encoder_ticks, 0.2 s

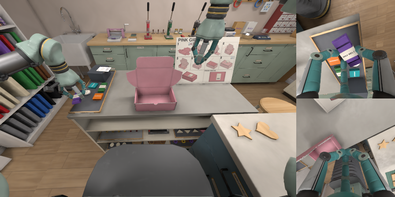R joints 129 30 -112 73 -101 123 -36, 537 -226 1105, 0 0 -100, -85 -53 0, 0, tips 0 -8 147, 6 3 147, -7 3 147. L joints 104 59 -94 96 -123 119 103, 493 372 934, 0 0 -100, -28 96 0, 38, tips 0 35 147, 17 -16 144, -17 -16 143. Torso joints 261. Base. Head 0 45. Camera 107 1 1299, 70 0 -71, 0 -100 0
3513,2394,776,2880,896,3446,1643,0,0,-8,147,6,3,147,-7,3,147,3228,2716,977,3135,651,3402,3222,38,0,35,147,17,-16,144,-17,-16,143,261,0,0,2048,2048,2560

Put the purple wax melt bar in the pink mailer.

3513,2394,776,2880,896,3446,1642,0,0,-4,145,1,0,144,-1,0,144,3248,2711,973,3126,652,3423,3206,22,0,20,142,13,-7,141,-13,-7,140,261,0,0,2048,2047,2560
